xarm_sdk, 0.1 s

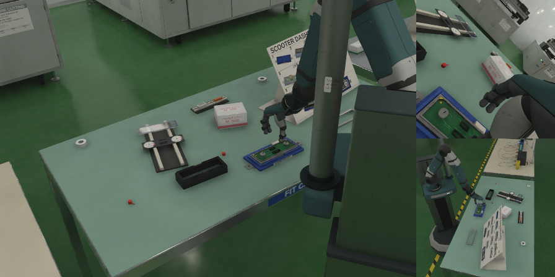R 315 366 85, 2 0 -100, 59 81 1, 50, tips 15 14 124, 24 79 126, 7 80 126. Base. Camera -848 98 871, 76 33 -56, 36 -93 -7
arm.set_servo_cartesian([315.0, 365.9, 85.0, 179.3, 0.6, 144.1])
arm.set_gripper_position(444)
arm.move_thumb(15.1, 14.2, 124.3)
arm.move_index(23.7, 79.1, 125.9)
arm.move_middle(6.6, 79.7, 125.6)
base.move(0.0, 0.0, 0.0)

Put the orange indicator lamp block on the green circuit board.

arm.set_servo_cartesian([315.0, 365.9, 84.8, 179.4, 0.6, 144.1])
arm.set_gripper_position(442)
arm.move_thumb(15.0, 14.4, 124.3)
arm.move_index(23.8, 78.8, 125.9)
arm.move_middle(6.6, 79.8, 125.6)
base.move(1.0, 0.0, 0.2)
